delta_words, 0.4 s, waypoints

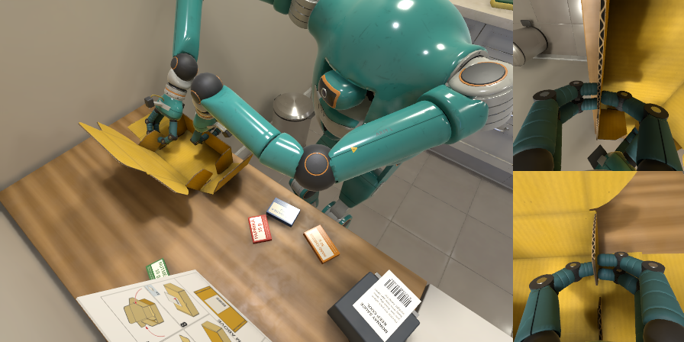R -296 620 575, -43 76 -48, -75 0 66, 0, tips 0 -10 129, 12 6 129, -12 5 131. L -141 609 587, -14 95 29, -67 12 -73, 0, tips 0 10 128, 12 -5 130, -12 -5 130. Base. Camera 655, 1 80 60, 100 -1 0

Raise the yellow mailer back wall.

R right 10 down 17 away 9 tipaway 0t500514489i500486492m500485488 L down 7 near 1 tipright 1t500484489i500512493m500513492 B500500500
